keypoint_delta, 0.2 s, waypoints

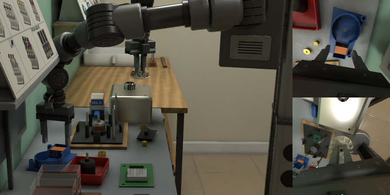R -18 353 1693, 0 100 0, 85 0 52, 14. L -280 508 1345, 0 100 0, -97 0 24, 68. Base. Camera 1333, 0 26 97, 100 -2 0

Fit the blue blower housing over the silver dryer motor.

R499500500507501503496500497 L498517499502501501501500499 B500500500
